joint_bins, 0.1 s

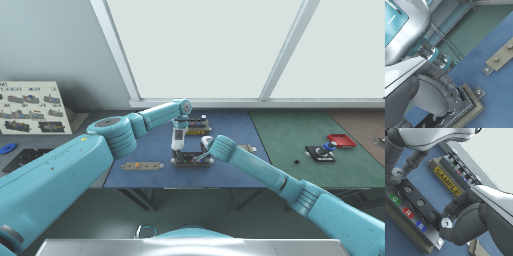R joints 34 22 -57 111 9 -84 53, 438 -63 72, 0 0 -100, 99 14 0, 16, tips 11 31 123, 24 60 124, 6 64 125. L joints 72 -2 -86 38 96 -105 -141, 440 66 72, 0 0 -100, 100 -3 0, 15, tips 19 -32 124, 23 -63 125, 4 -61 124. Torso joints 401. Base. Head 0 48. Camera 119 0 606, 67 0 -74, 0 -100 0

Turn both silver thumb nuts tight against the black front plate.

127 118 129 122 116 113 142 2 128 128 128 128 128 128 128 128 128 129 124 124 127 122 125 110 0 128 128 128 128 128 128 128 128 128 128 128 128 128 128 128
